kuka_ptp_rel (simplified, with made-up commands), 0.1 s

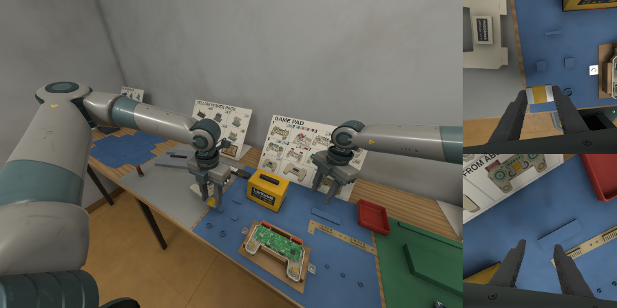R joints 107 27 -111 94 -76 76 -70, 636 -130 82, 0 0 -100, -74 -68 0, 49. L joints 114 50 -112 133 99 -78 72, 446 234 101, 0 1 -100, -13 -99 -1, 45. Torso joints 603. Base. Camera 138 34 545, 77 31 -56, 38 -93 0

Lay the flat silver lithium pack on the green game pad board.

L: PTP_REL {A1 -0.56, A2 -3.59, A3 0.94, A4 -0.26, A5 0.16, A6 0.69, A7 3.29}
L: GRIP(43.3)
